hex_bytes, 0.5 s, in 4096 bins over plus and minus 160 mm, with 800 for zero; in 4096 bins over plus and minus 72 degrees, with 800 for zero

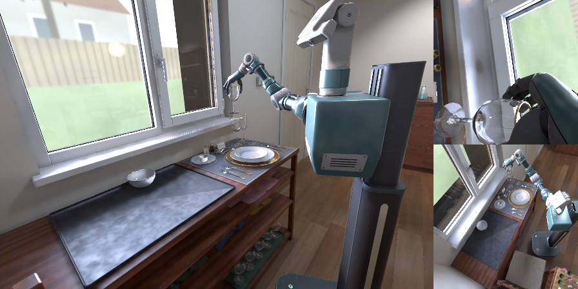R 108 91 1374, -1 91 42, -100 0 -2, 66, tips 15 7 125, 21 88 126, 4 88 126, -13 83 122, -28 85 109. Base. Camera 1245, -2 31 95, 100 7 0

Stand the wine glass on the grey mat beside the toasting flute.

80080080080080080076980080080080080080080080080080080080080080080078F87E716
